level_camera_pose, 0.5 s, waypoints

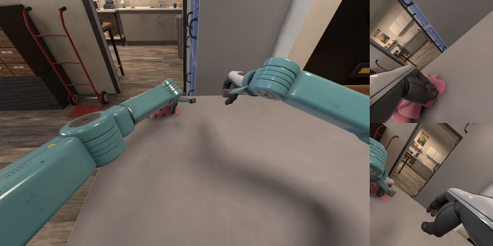R 151 284 443, -10 94 33, 0 -34 94, 25, tips 15 27 124, 21 67 126, 5 67 125. L -60 446 563, -2 100 8, 18 9 -98, 0, tips 13 -47 123, 21 -48 125, 4 -47 125. Base. Head 0 43. Camera 1283, 0 68 73, 100 0 0
R538571361490594533500466594025t500500500i500500500m500500500 L485612391498600508518509402000t500500500i500500500m500500500 B500500500 E500500

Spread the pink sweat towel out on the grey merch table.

Rm500501500 L485604390498599510517510402000t505473485i497519489m501510495
